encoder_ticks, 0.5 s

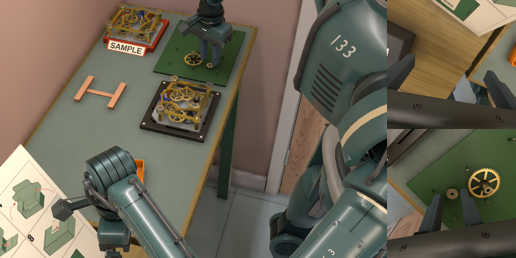R joints 68 88 -102 112 76 -59 -25, 304 -430 44, -2 2 -100, 80 -60 -3, 29. L joints 57 42 -61 102 67 -100 51, 456 204 137, 0 0 -100, 0 -100 0, 110. Torso joints 502. Base. Camera 331 665 940, 1 -68 -73, -100 -3 1
2822,3050,882,3326,2915,1371,1764,29,2692,2530,1357,3208,2814,915,2632,110,502,0,0,2048

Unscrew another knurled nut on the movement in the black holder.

2846,2993,969,3360,2935,1260,2468,29,2692,2530,1357,3208,2814,915,2632,110,502,0,0,2048
